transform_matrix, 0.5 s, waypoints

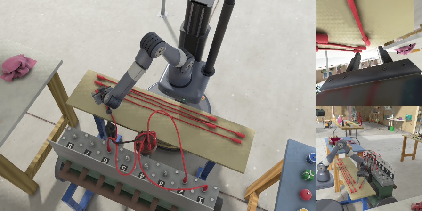R 401 -366 55, -41 -66 -62, 85 -52 -1, 55. Base. Camera 1100 217 1419, -47 -15 -87, -37 93 4
matrix: 0.321 0.852 -0.413 0.401 0.535 -0.524 -0.663 -0.366 -0.781 -0.008 -0.624 0.055; gripper: 0.055
base: 0.000 0.000 0.000

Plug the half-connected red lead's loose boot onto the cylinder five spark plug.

matrix: 0.325 0.846 -0.423 0.397 0.523 -0.533 -0.665 -0.368 -0.788 -0.005 -0.616 0.019; gripper: 0.030
